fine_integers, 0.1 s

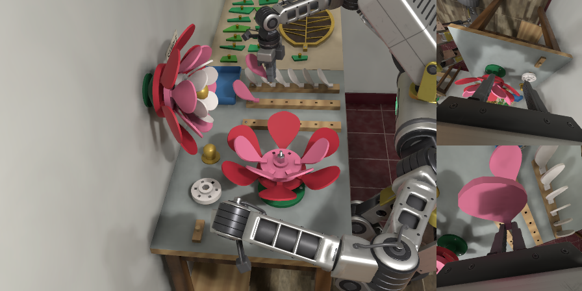R 490 -235 165, -4 1 -100, -11 -99 0, 12. L 420 400 215, 8 -56 -83, 99 13 0, 60. Base. Camera 209 1012 1086, 27 -67 -69, -95 -28 -10
49006,-23507,16534,-31309,1725,654,1247,41962,39977,21480,17380,19869,-5324,6010,0,0,0

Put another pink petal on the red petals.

47589,-17469,18134,-31025,4307,644,934,41972,39975,21468,17380,19868,-5325,6010,-1,0,-3
